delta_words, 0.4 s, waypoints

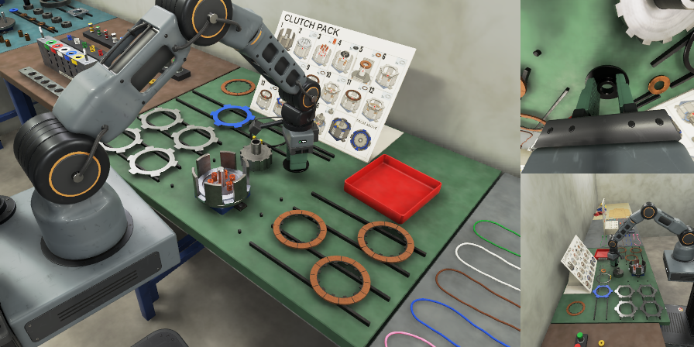R 84 659 886, 0 100 0, -17 0 98, 29. Base. Camera 703, 0 62 78, 100 1 0

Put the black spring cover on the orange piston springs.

R left 109 up 69 near 50 ccw 23 close 10 B500500500
